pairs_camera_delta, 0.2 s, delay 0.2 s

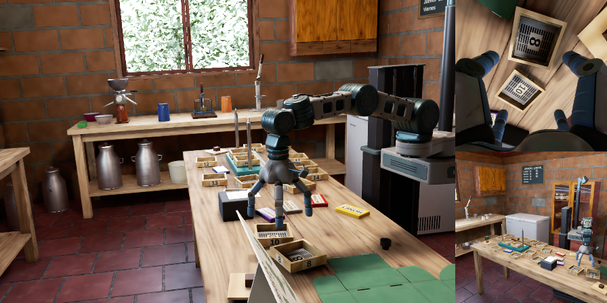R 150 173 1190, 5 97 22, -99 2 14, 145, tips 0 -82 157, 82 0 158, 0 82 158, -82 0 158. Base. Camera 567, -5 -97 -22

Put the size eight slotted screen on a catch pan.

position x=+12 y=+15 z=-16 rotation rx=-0.7 ry=-13.5 rz=-3.2 grip=+1 thumb thumb_x=+0 thumb_y=+0 thumb_z=+0 index index_x=+1 index_y=+0 index_z=+0 middle middle_x=+0 middle_y=+0 middle_z=+0 ring ring_x=+0 ring_y=+0 ring_z=+0 | base forward=+0 left=+0 turn_left=+0.0
